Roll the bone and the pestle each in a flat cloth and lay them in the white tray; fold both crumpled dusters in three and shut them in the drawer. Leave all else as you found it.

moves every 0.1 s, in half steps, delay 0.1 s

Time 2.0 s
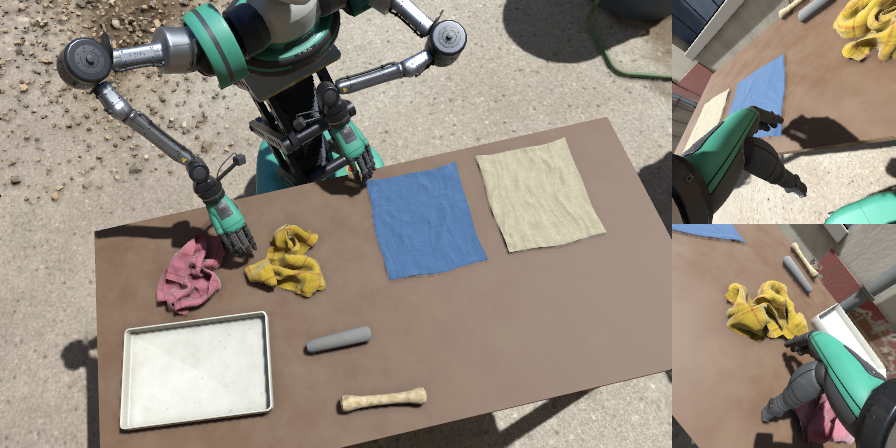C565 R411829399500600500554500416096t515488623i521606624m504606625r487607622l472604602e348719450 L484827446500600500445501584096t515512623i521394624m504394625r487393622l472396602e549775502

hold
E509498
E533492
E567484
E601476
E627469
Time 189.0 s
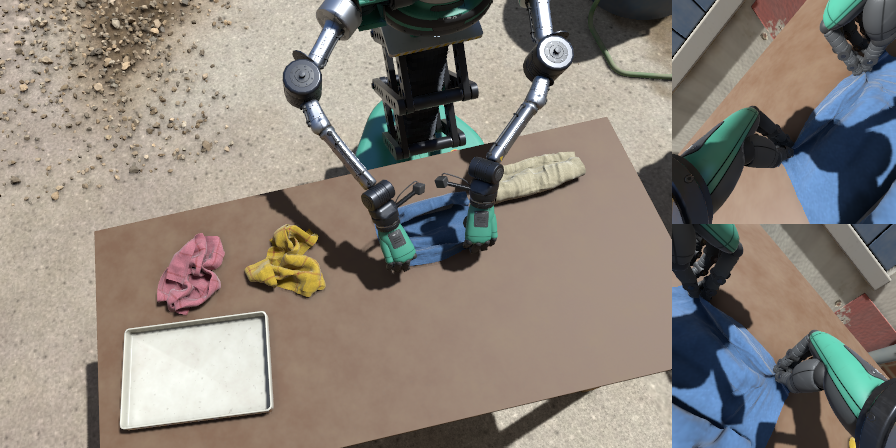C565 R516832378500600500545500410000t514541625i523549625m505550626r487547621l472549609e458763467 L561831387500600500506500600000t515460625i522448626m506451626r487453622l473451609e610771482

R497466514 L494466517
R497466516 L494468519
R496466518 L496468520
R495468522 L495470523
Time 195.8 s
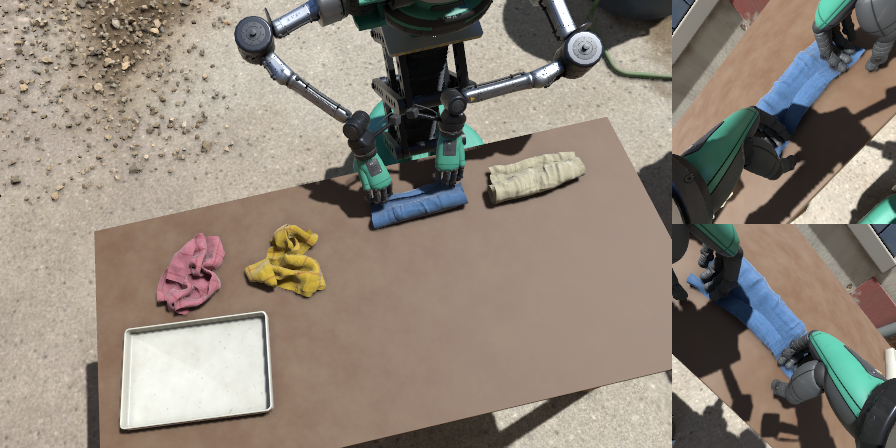C565 R504834431497600506544507411025t515527624i521567626m504567625r487567622l472568610e429758498 L547833441501600507506493600024t515473624i521433625m504434626r487433622l473431609e630776489

R502484521496502499500 L511482523496498501500
R508474512493504496500 L523472515492496500500e527484506
R514462501489508496500 L538460506487492501500e537478510
R520456492487508493500 L545452501485492501500
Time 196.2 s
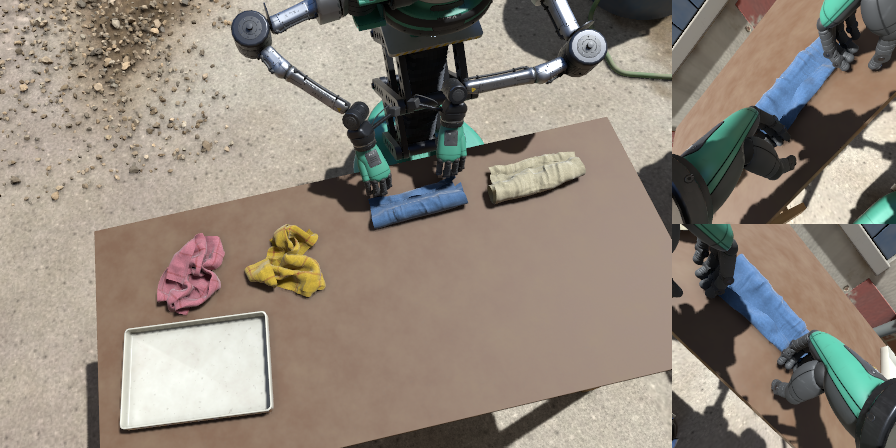C565 R504831435498600504543504410025t515527624i521566626m504567625r487567622l472568610e427757501 L549830446501600504505496600024t515473624i521433625m504434626r487433622l473431609e633775490

R523454489485508493500 L554450497486490499500
R527460489485508493500 L560454497484490499500
R534466487483508494500 L569466494484490499500
R540474484483508494500 L579478494482488498500e557484539
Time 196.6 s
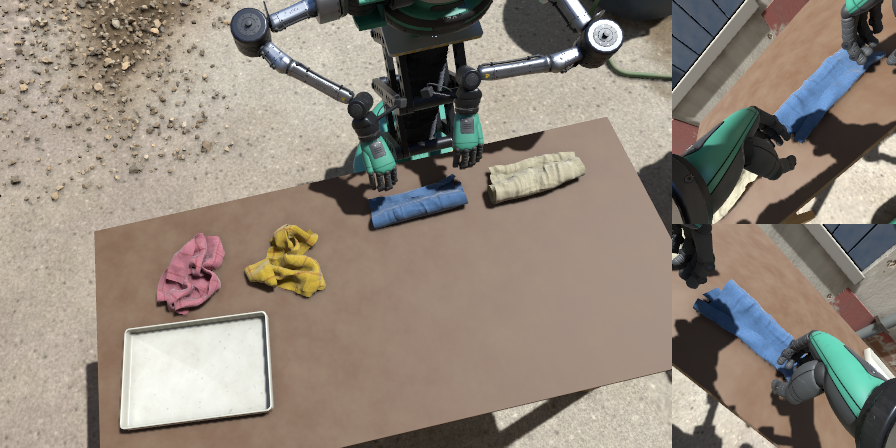C565 R508823433503600494538493408025t515527624i521566626m504567625r487567622l472568610e427756502 L559820445501600493498507600024t515473624i521433625m504434626r487433622l473431609e642771494

R545484483483508494500 L588488492482486498500e560484546
R547488483483508494500 L590492491482486498500
R548490484481508494500 L592494489482486496500
R548490484481508494500 L592496491482486496500
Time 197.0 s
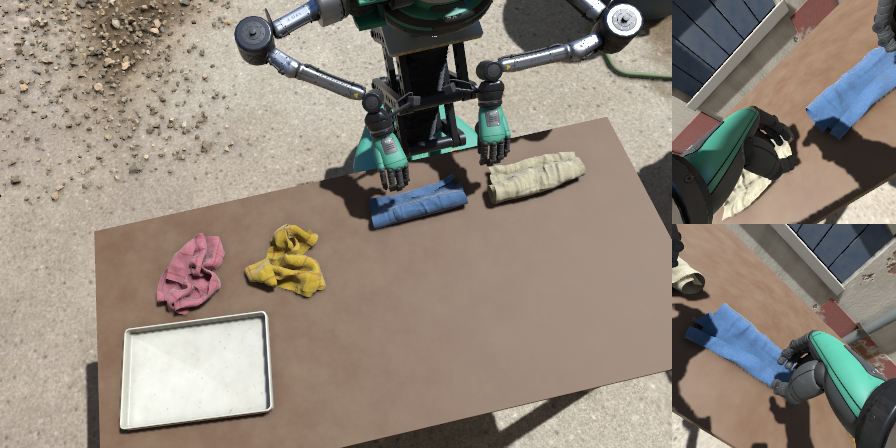C565 R517819429506598482532481407025t515527624i521566626m504567625r487567622l472568610e430758495 L576817443503598480490520597024t515473624i521433625m504434626r487433622l473431609e654768503

R549490482481506494500e530512455 L592496491480486496500
R549490482481506494500e532508454 L592496491480486496500
R544490485483506494500e531512460 L584496491482488496500
R537492488487506495500 L571498495486490497500
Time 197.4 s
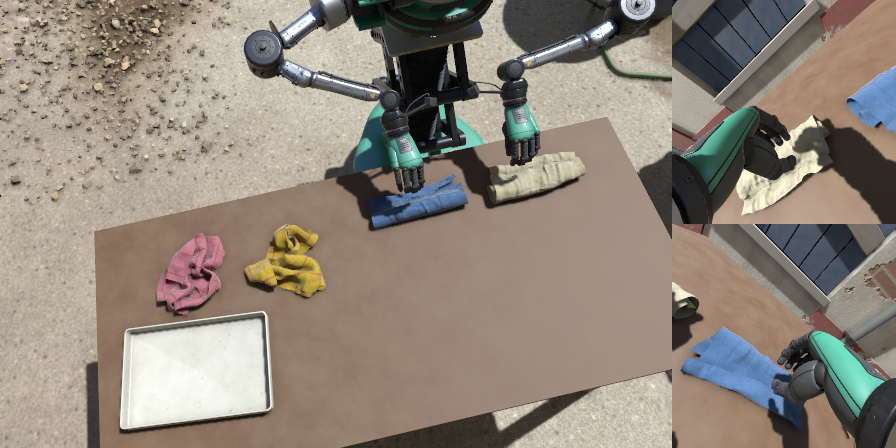C565 R527817425509595469527467409025t515527624i521566626m504567625r487567622l472568610e436760486 L595816441508594468481533592024t515473624i521433625m504434626r487433622l473431609e664767515

R526496491491504496500 L548498494490492500500
R516496493493502496500 L531498497494494499500
R507498497
hold
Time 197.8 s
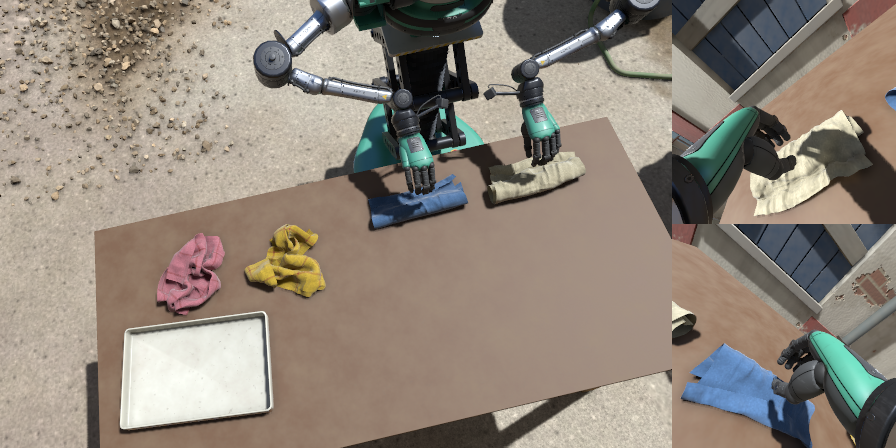C565 R533816422510592461523460411025t515527624i521566626m504567625r487567622l472568610e440763481 L606815440511592461476540588024t515473624i521433625m504434626r487433622l473431609e668767523

L500500500
hold
hold
L499500496498504502500
L497500487498508502500e502492500
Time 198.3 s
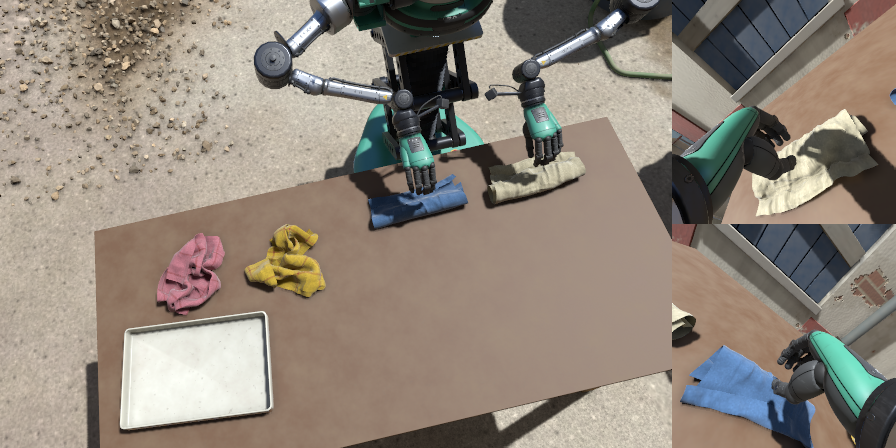C565 R533815422511591461523459412025t515527624i521566626m504567625r487567622l472568610e440763481 L607815440511592461476540588024t515473624i521433625m504434626r487433622l473431609e668767523

L495500476496514501500
L492498463494522501500
L489500455492528500500
L489500446492534500500
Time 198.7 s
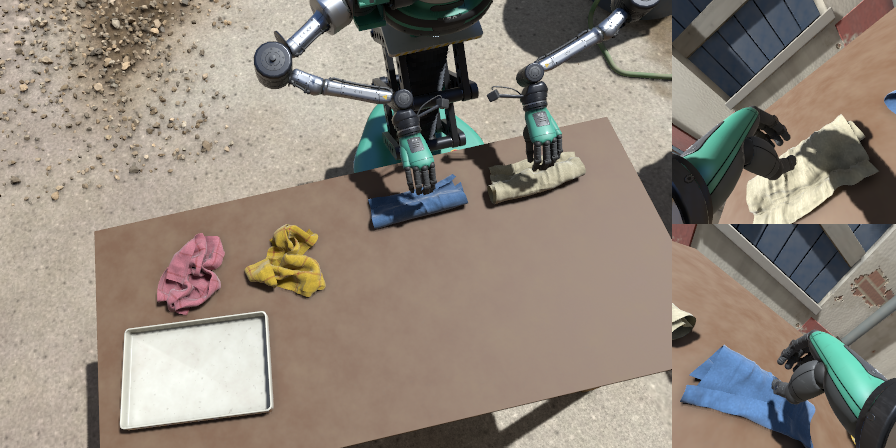C565 R533815422511591461523459412025t515527624i521566626m504567625r487567622l472568610e440763481 L605816435507591458484543589024t515473624i521433625m504434626r487433622l473431609e669766524

L487500444489536502500
L488500442489536502500
L487500444489536502500
L488500442489536502500e492494482
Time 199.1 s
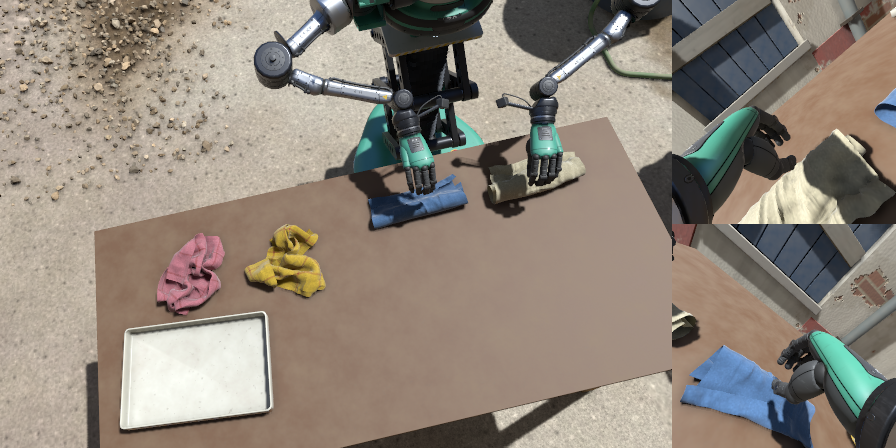C565 R533815422511591461523459412025t515527624i521566626m504567625r487567622l472568610e440763481 L602816424496588452505548588024t515473624i521433625m504434626r487433622l473431609e668766523

L487500444489536502500
L487502446491536502500
L486506452491536502500
L487508456491536504500
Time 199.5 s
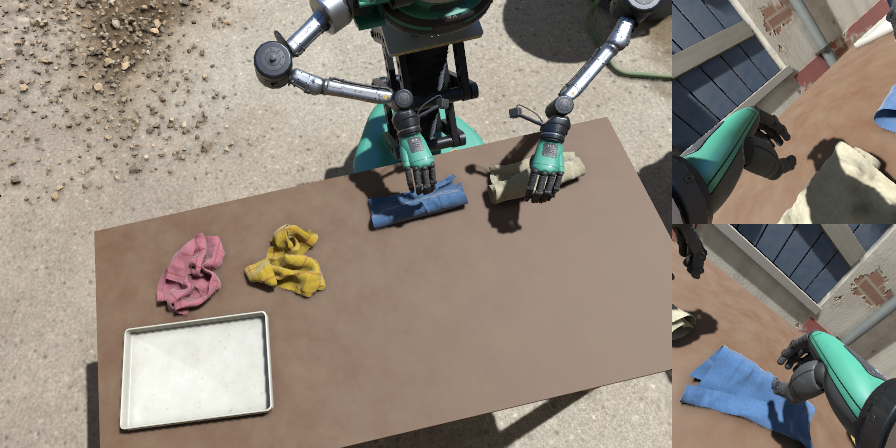C565 R533815422511591461523459412025t515527624i521566626m504567625r487567622l472568610e441763481 L599816412483584449526554580024t515473624i521433625m504434626r487433622l473431609e666765519

L485514464491536504500
L486516470492536507500
L485520476492534507500
L485520476492534507500
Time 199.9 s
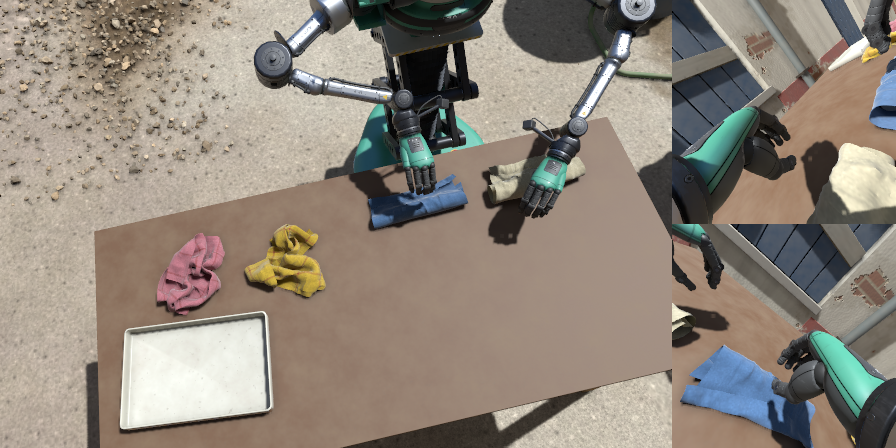C565 R533815422511591461523459412025t515527624i521566626m504567625r488567622l472568610e441763481 L596818404468581451544559568024t515473624i521433625m504434626r487433622l473431609e662769514

L483522476492536507500
L485520476492536507500
L486518481494532507500
L487514483495526505500
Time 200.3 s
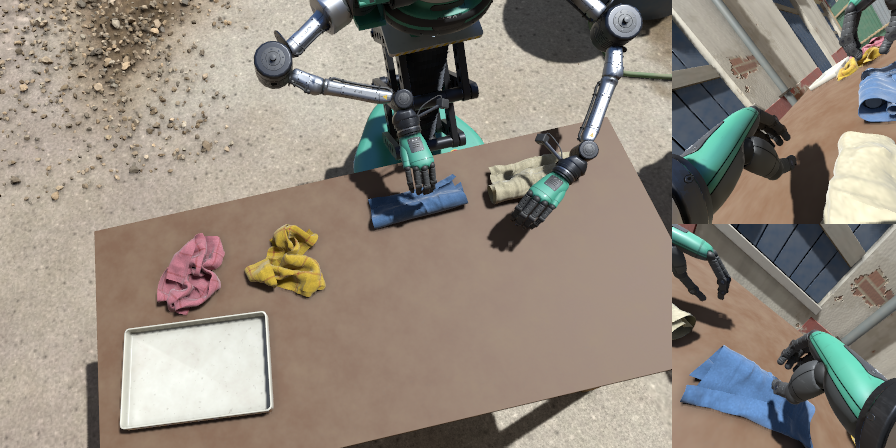C565 R533815422511591461523459412025t515527624i521566626m504567625r488567622l472568610e441763481 L592823400453577457556564553024t515473624i521433625m504434626r487433622l473431609e655775506

L490510488497518503500
L493506492498512502500
hold
hold
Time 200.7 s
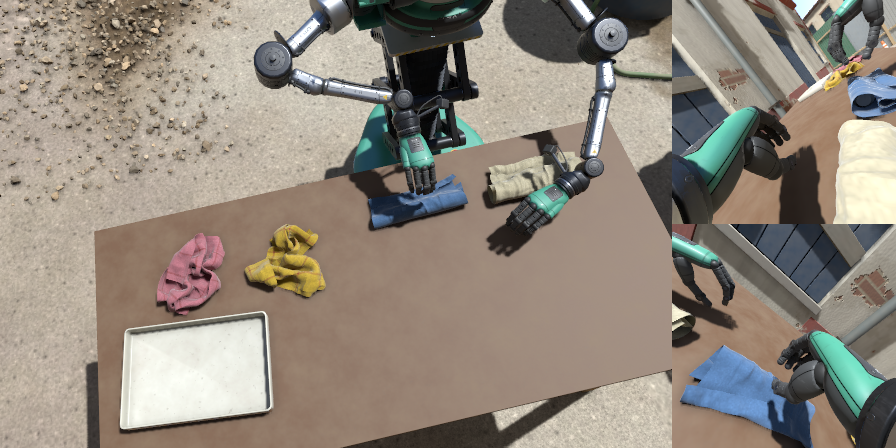C565 R533815422511591461523459412025t515527624i521566626m504567625r487567622l472568610e441763481 L590825397445575462561567543024t515473624i521433625m504434626r487433622l473431609e647778500

L500500500
hold
hold
R500500498503500503500t500494500i500506500m500506500r500506500l500506500
R501500496505500503500t500489500i500511500m500511500r500510500l500512500
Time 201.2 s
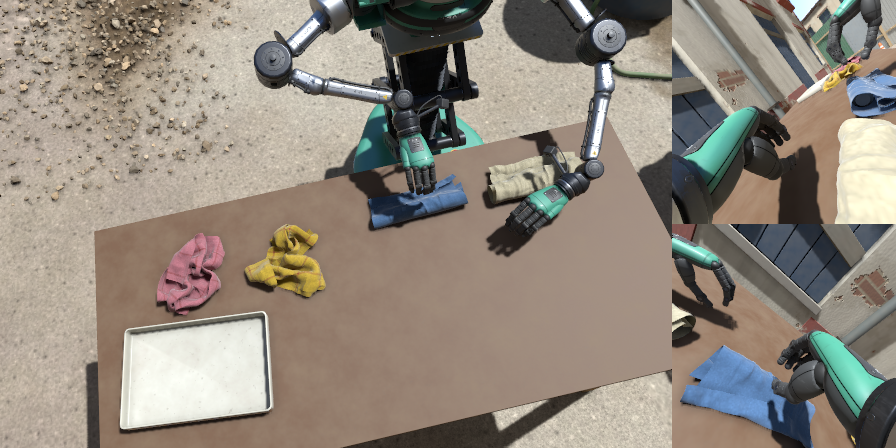C565 R533815422511591461523460411025t515527624i521567626m504567625r487567622l472569610e441763481 L590825397445575462561567542024t515473624i521433625m504434626r487433622l473431609e646778500

R504500493512500503500t500484500i500516500m500515500r500516500l501513500
R504504491518500504500i500512500m500512500l500512499
R505504485523502507500r500508500
R506506483525502507500t500497500
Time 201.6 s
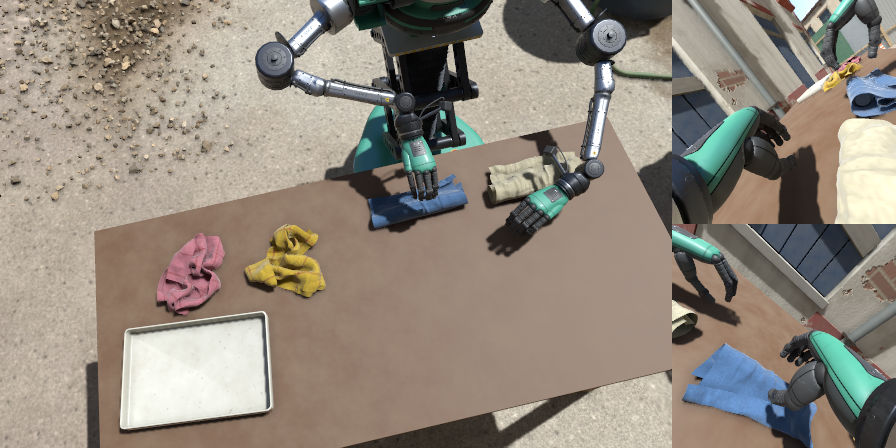C565 R534816421508595470524469408057t515511624i521583626m504583625r487583622l473584609e442762479 L590825397445575462561567542024t515473624i521433625m504434626r487433622l473431609e646778500

R506504481527502506500
R506504483527500506500
R506504483529500508500
R508506483527500508500
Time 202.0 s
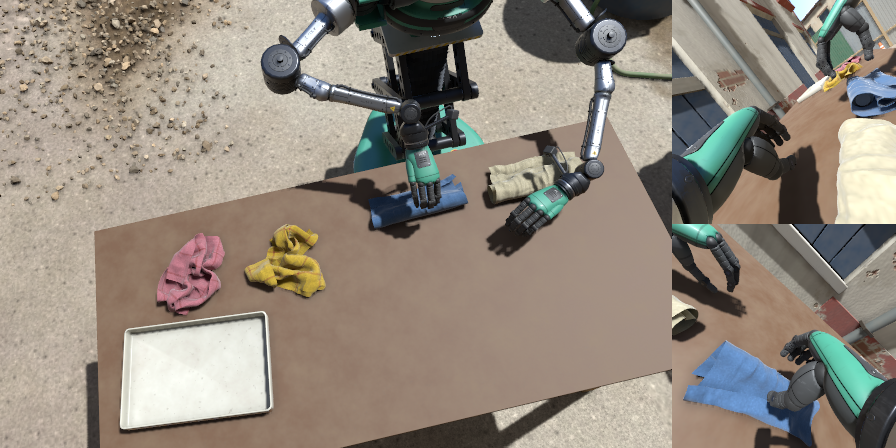C565 R535818418503599488524488404060t515509624i521584626m504584625r487585622l472586609e446760475 L590825397445575462561567542024t515473624i521433625m504434626r487433622l473431609e646778500

R506508483527502508500
R503510484527502508500
R503512486527500508500e532490476
R504514491527500506500
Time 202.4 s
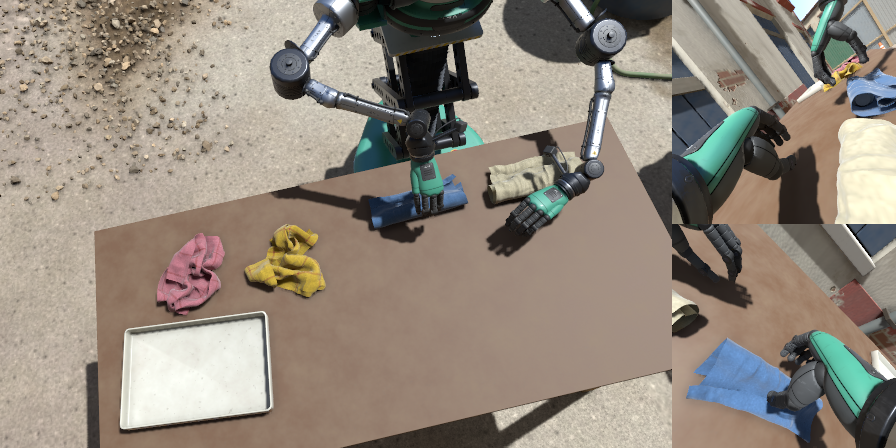C565 R536819415498600508523508403060t515509624i521584626m504584625r487585622l472586609e452759470 L590825397445575462561567542024t515473624i521433625m504434626r487433622l473431609e646778500

R504518493527500506500
R501520494527500506500
R501524496527500508500
R501522496525500507500
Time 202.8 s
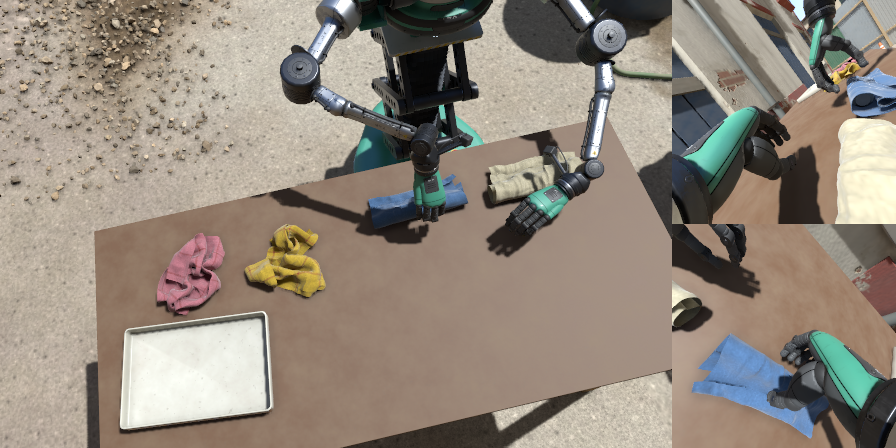C565 R536823415494596527523528407060t515509624i521584626m504584625r487585622l472586609e458758466 L590825397445575462561567542024t515473624i521433625m504434626r487433622l473431609e646778500

R503520497522500505500
R501520496516500503500
R500520498510500502500
R498520500
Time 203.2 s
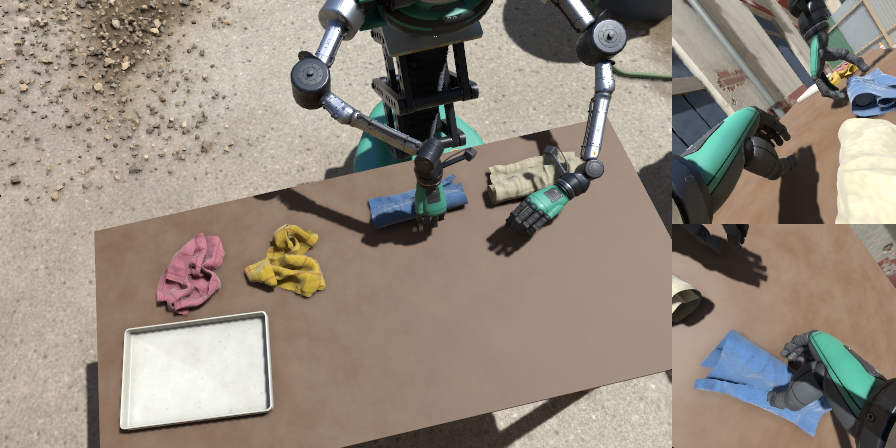C565 R536828414490591540522542412060t515509624i521584626m504584625r487585622l472586609e464760463 L590825397445575462561567542024t515473624i521433625m504434626r487433622l473431609e646778500

R500518500
R500514500
R500510500
hold
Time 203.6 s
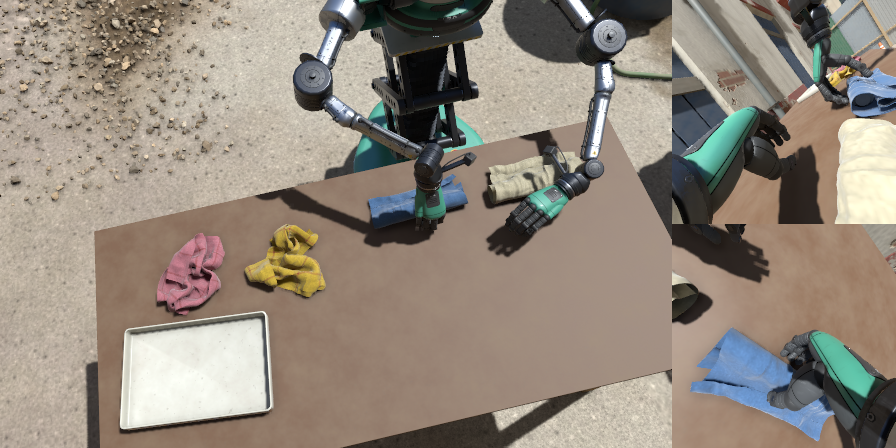C565 R536831414490591541521542412060t515509624i521584626m504584625r487585622l472586609e466762463 L590825397445575462561567542024t515473624i521433625m504434626r487433622l473431609e646778500

hold
hold
R500502502t500504500i500498500m500497500r500498500l500496500
Rt500509500i500492500m500492500r500492500l500490500
R500502500t500512500i500488500m500488500r500488500l500487500
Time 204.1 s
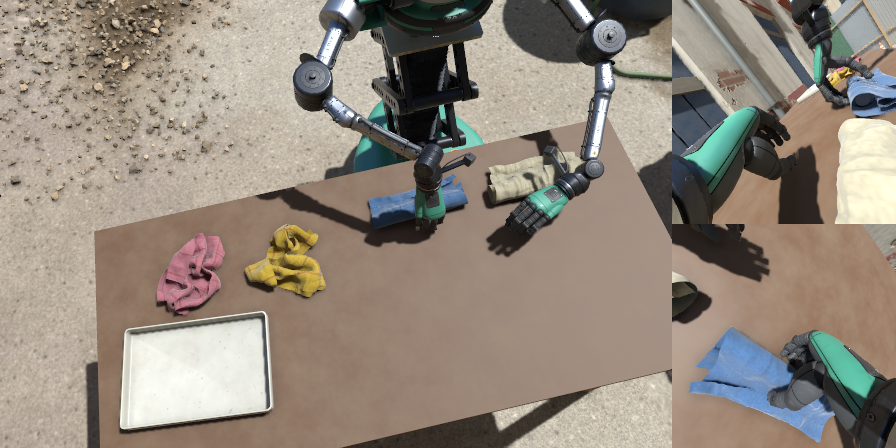C565 R536832414490591541521542412056t515511624i521583626m504583625r487584622l472584609e465762463 L590825397445575462561567542024t515473624i521433625m504434626r487433622l473431609e646778500

R500502500t500511500i500488500m500488500r500488500l500487500
R500502500t500510500i500488500m500488500r500488499l500494500
R500502500t500509500i500493500m500495500r500494499l500495500
R500504502t500500499i500492499m500494499r500495500l500497500
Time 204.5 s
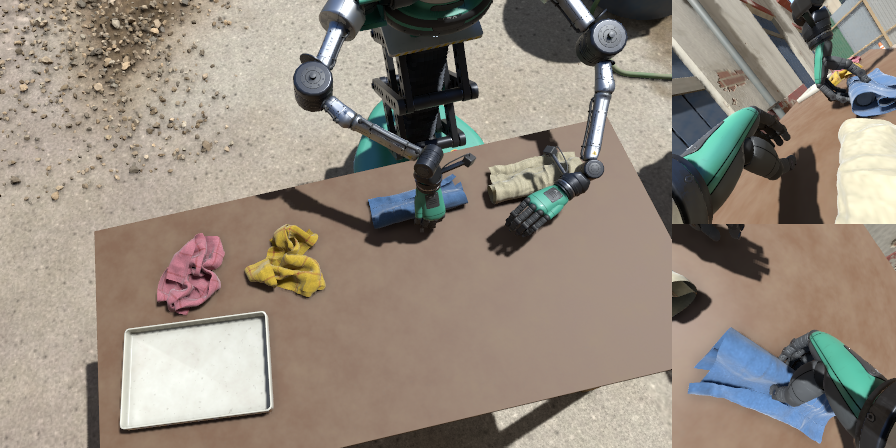C565 R536832414490591541521542412037t515518625i521571626m504571626r487569622l472570609e466762463 L590825397445575462561567542024t515473624i521433625m504434626r487433622l473431609e646778500

Rt500509498i500492498m500497499r500494500l501494500
R500506502t501513498i500491498m500496499r500493500l501495500
Rt501514498
Rr500497499
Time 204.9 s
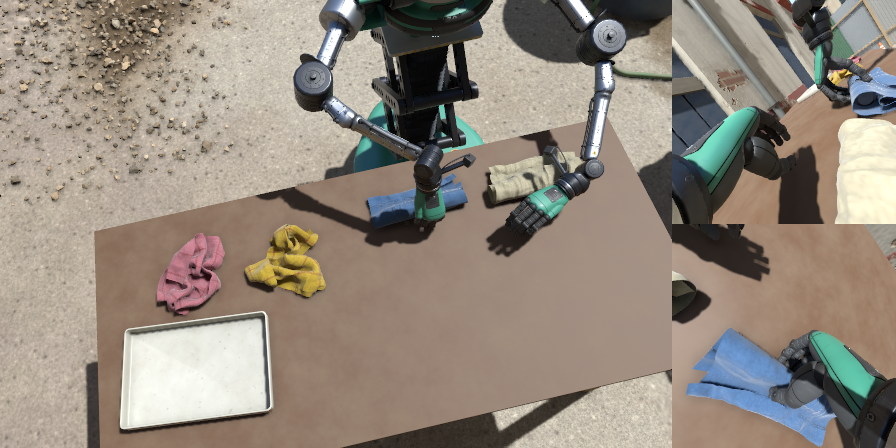C565 R536832414490591541522542412037t515515625i521568626m504568625r487565622l473564609e466762463 L590825397445575462561567542024t515473624i521433625m504434626r487433622l473431609e646778500

Rr501497499
hold
Rr500498499
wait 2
R500504502
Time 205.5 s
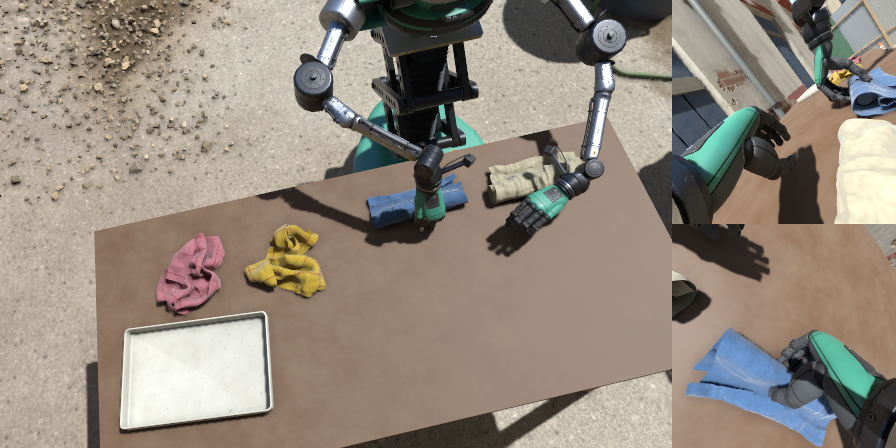C565 R536832414490591541522542412037t515515625i521568626m504567625r487565622l473563609e466763463 L590825397445575462561567542024t515473624i521433625m504434626r487433622l473431609e646778500

Rr501499500
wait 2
R499502504
R499500504
R499498506
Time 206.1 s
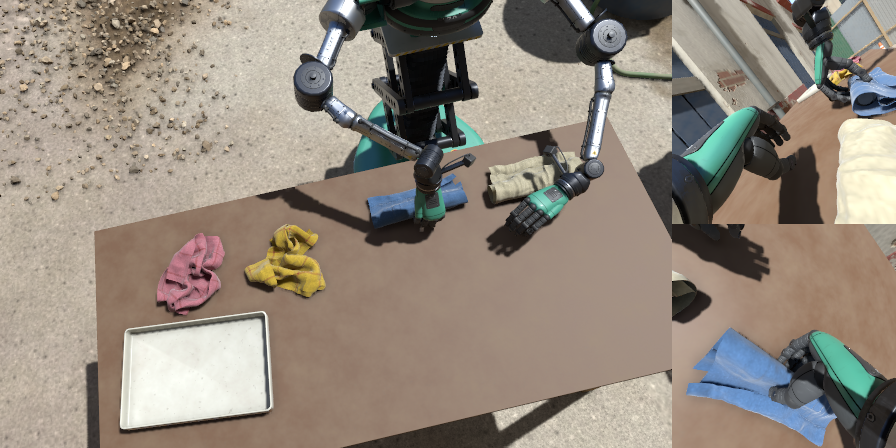C565 R536832414490591541521542412037t515516625i522568626m504567625r488565622l473563609e466763463 L590825397445575462561567542024t515473624i521433625m504434626r487433622l473431609e646778500

R499498506
R499498506
hold
R499500504
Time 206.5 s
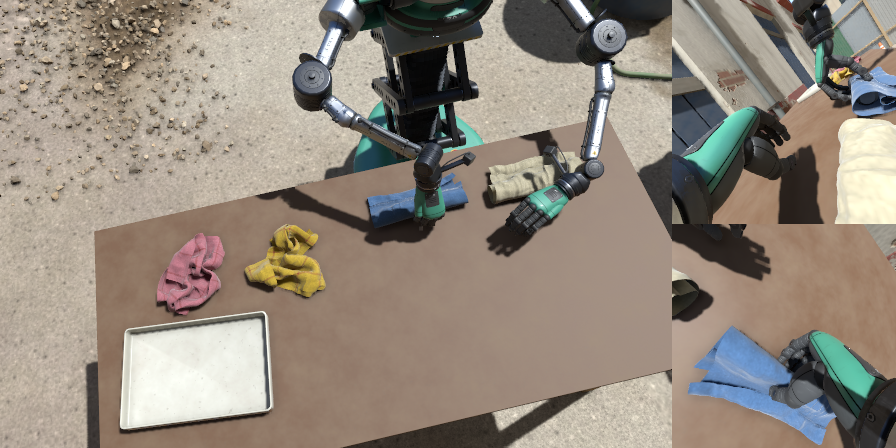C565 R536832415490591541522542412035t515517625i522568626m504567625r488565622l473563609e465762463 L590825397445575462561567542024t515473624i521433625m504434626r487433622l473431609e646778500

hold
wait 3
R500502502498500500500t500511499i499495499m500499500r500500499l499501500
R499502504496500499500t500506499i499501499m500504500r500505500l499508501
R499502504494500499500t500500499i500508500m500509500r500510500l500512501
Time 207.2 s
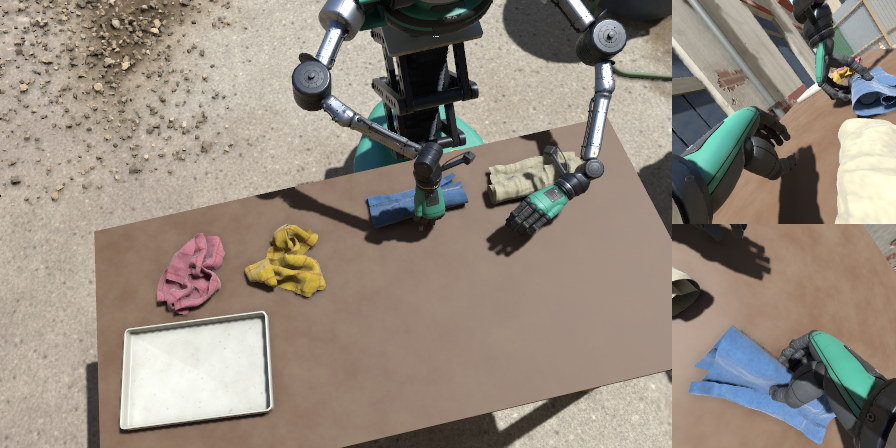C565 R536832415490591540522541412035t515518625i521568626m504568625r488566622l472564609e465762463 L590825397445575462561567542024t515473624i521433625m504434626r487433622l473431609e646778500

R499504504494500499500t500497500i500510500m500510500r500510500l500513500e493494503
R500504502492500498500r500509500l501510499
R500500502492500498500t500497500
R499502504492500498500t500499500l500503500
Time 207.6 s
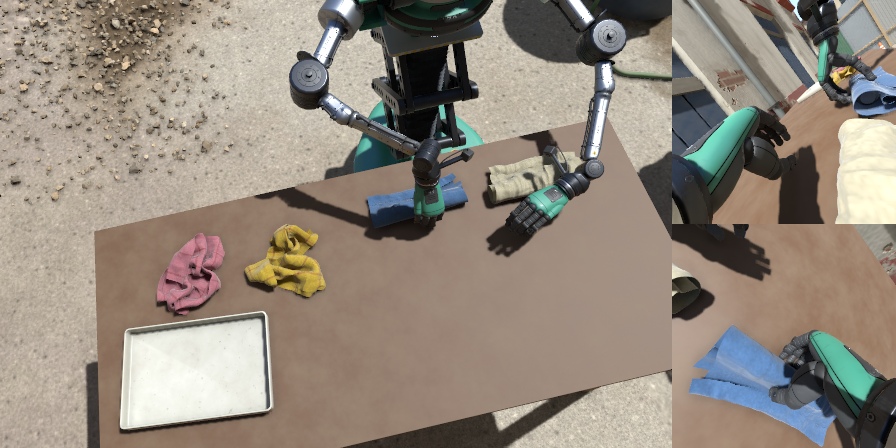C565 R536832416491593536522537410048t515515625i521578626m504578625r488577622l473579609e463761464 L590825397445575462561567542024t515473624i521433625m504434626r487433622l473431609e646778500

R499502504492500498500
R499502504492502498500t500501500
hold
R500502502498500500500
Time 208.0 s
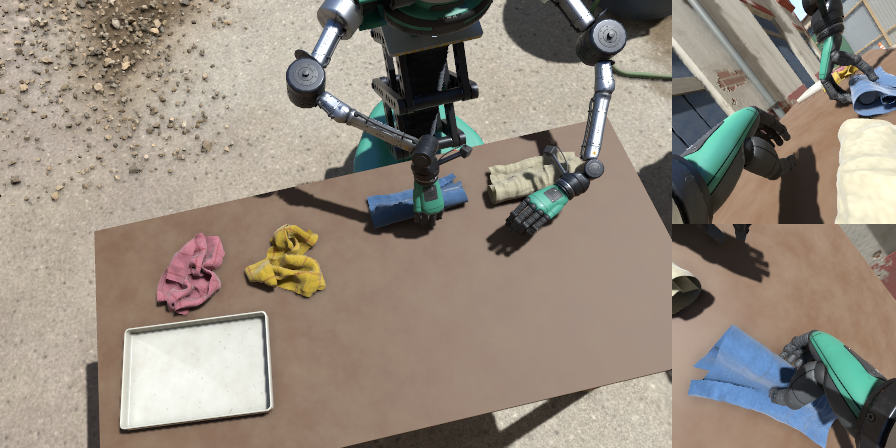C565 R536833416493595531522532408049t515515624i521578626m504578625r488579622l472581609e461762465 L590825397445575462561567542024t515473624i521433625m504434626r487433622l473431609e646778500

Ri500500499
hold
R500500502500500500500
hold
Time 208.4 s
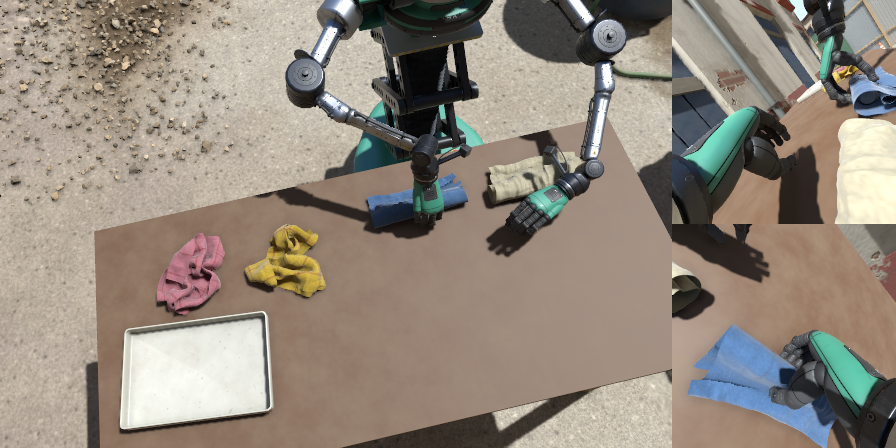C565 R536833416493595531522532408048t515515624i521578625m504578625r488579622l472581609e461762465 L590825397445575462561567542024t515473624i521433625m504434626r487433622l473431609e646778500

hold
R500500500t500502500i500498501m500498500r500497500l500498500
Rt500508500i500493501m500492500r500492500l500493500
Rt500512500i500488500m500488500r500488500l500489500
Rt500512500i500487500m500488500r500488500l500489500
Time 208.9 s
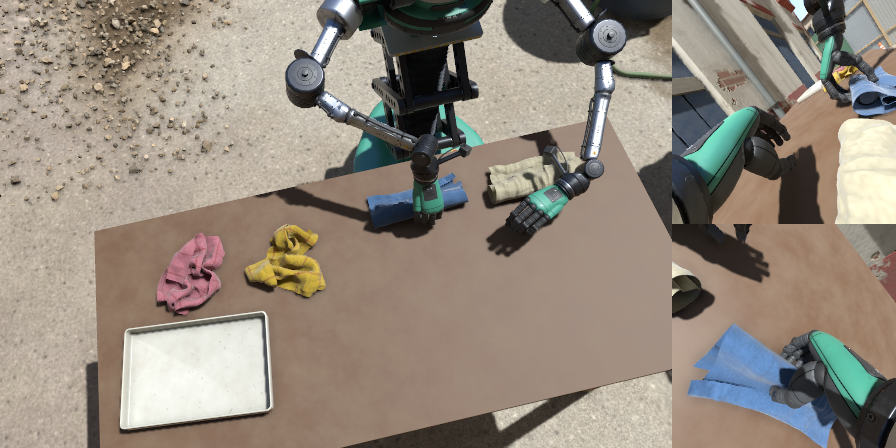C565 R536833417493595531522531408040t515519625i521574626m504573625r488574622l472576609e461762465 L590825397445575462561567542024t515473624i521433625m504434626r487433622l473431609e646778500

R500500500t500503500i500493500m500494500r500494500l500494500
Rt501515497i500491498m500495498r500495499l500495500
Rt502529493i499485496m501492497r500494499l500495500
Rt503536489i499481494m501490496
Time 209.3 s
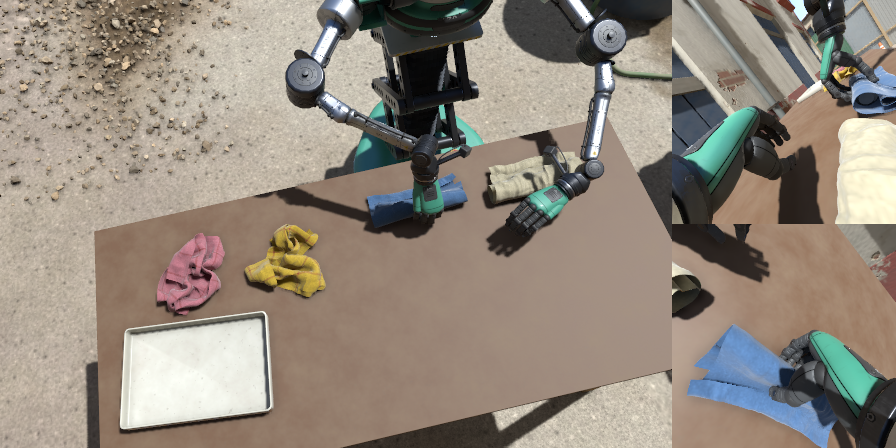C565 R536833416493595531522531408038t515517625i521571626m504570626r488567622l472567609e461762465 L590825397445575462561567542024t515473624i521433625m504434626r487433622l473431609e646778500

Rr500494498
hold
hold
hold
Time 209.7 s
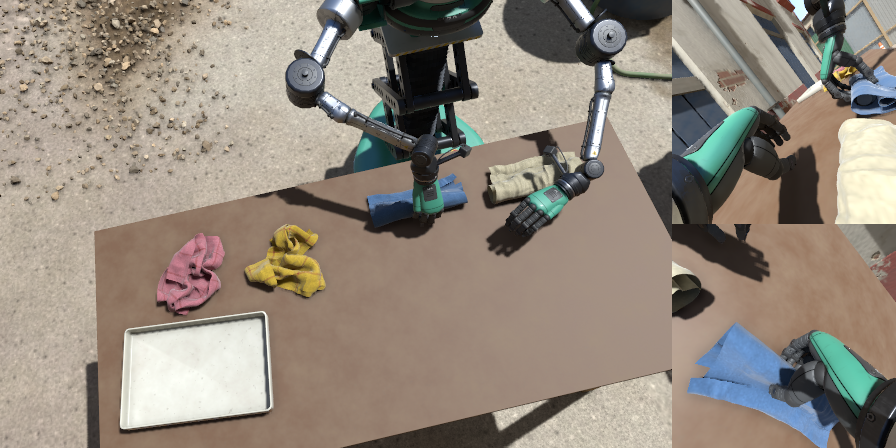C565 R536833416493595531522531408036t516519625i521571626m504569626r487566622l472563609e461762465 L590825397445575462561567542024t515473624i521433625m504434626r487433622l473431609e646778500

hold
Rt501534489m500490496
hold
hold
Rm501490497
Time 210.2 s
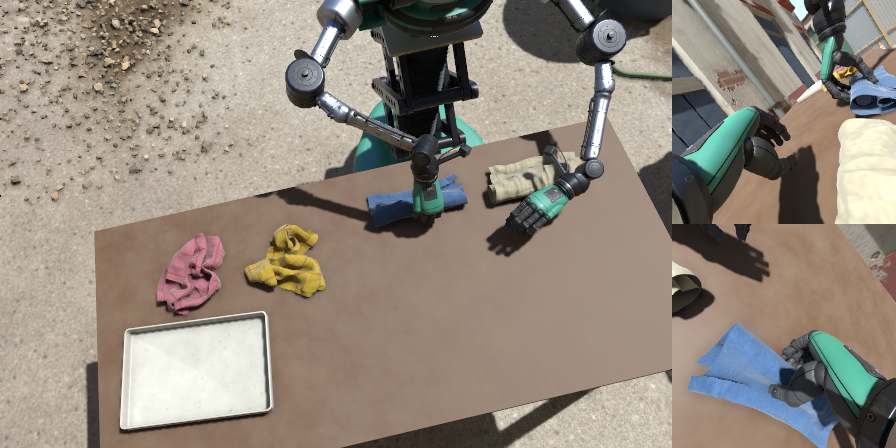C565 R536833417493595531522531408036t517519625i521571626m504569625r487566622l472563609e461762465 L590825397445575462561567542024t515473624i521433625m504434626r487433622l473431609e646778500

hold
Rr501496499
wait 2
R500496500
R500494500
R500488500
R502480500
R502474500
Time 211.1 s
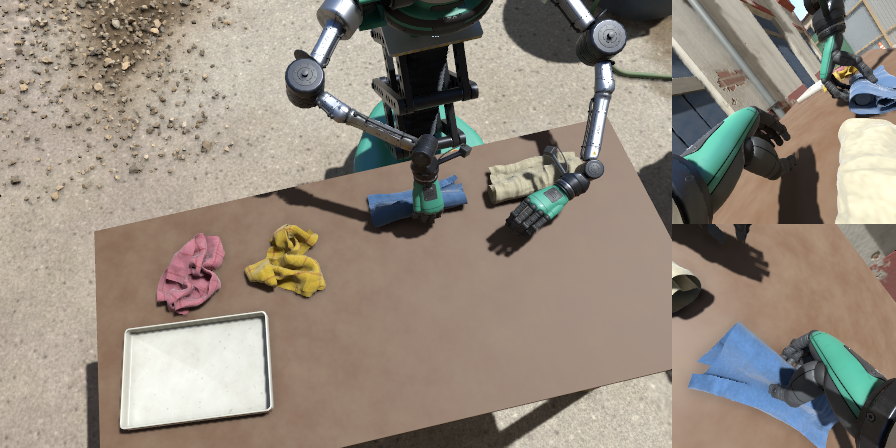C565 R536833416493595531522532408036t517520625i521571626m504570626r488566622l472563609e460762465 L590825397445575462561567542024t515473624i521433625m504434626r487433622l473431609e646778500

R500472500
R500470500
R500466500
R500462500
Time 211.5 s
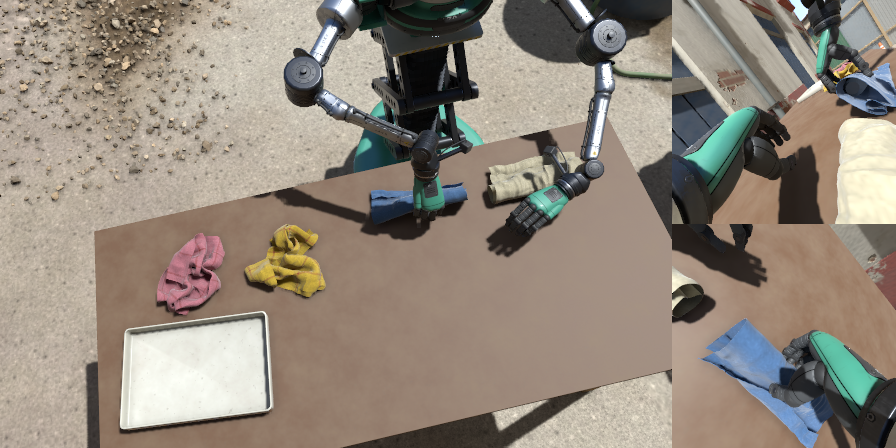C565 R536828416493595531522532408035t517520625i521572626m504569626r488566622l472563609e460760465 L590825397445575462561567542024t515473624i521433625m504434626r487433622l473431609e646778500

R500456500
R500452502
R502444500e498476500
R500444500e498474500
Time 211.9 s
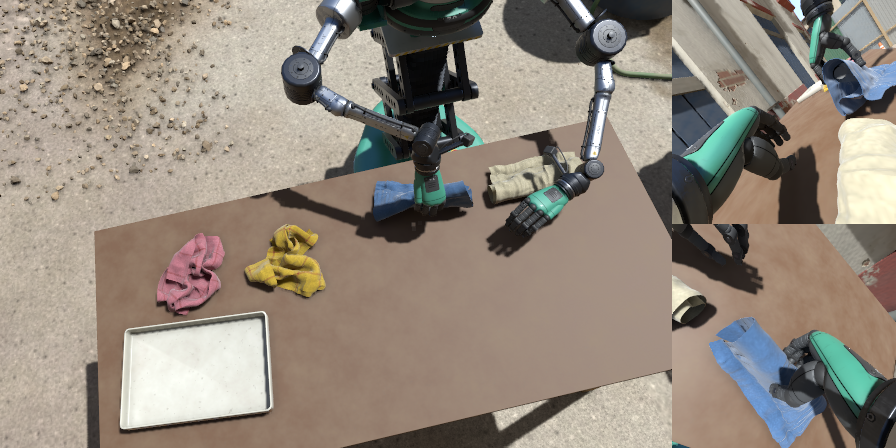C565 R536820416493595530522531408035t516520625i521572626m504569626r488566622l472563609e459758465 L590825397445575462561567542024t515473624i521433625m504434626r487433622l473431609e646778500

R500446500r500496499
R500448502t502533490
R500448500
R500446500
